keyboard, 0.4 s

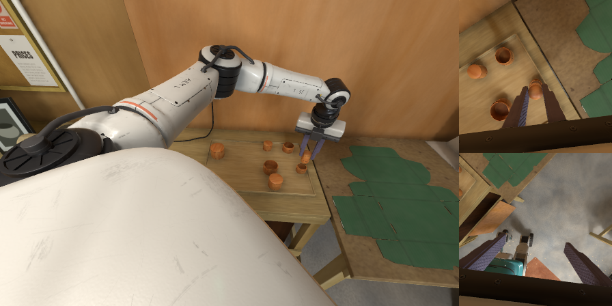R 380 80 -79, 0 100 0, 55 0 -84, 128. L 287 469 483, 9 98 17, 89 0 -45, 29. Base. Head 57 44. Camera 1357, 0 69 72, 100 0 0

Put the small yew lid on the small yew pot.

L> f22 i1 l1 x10
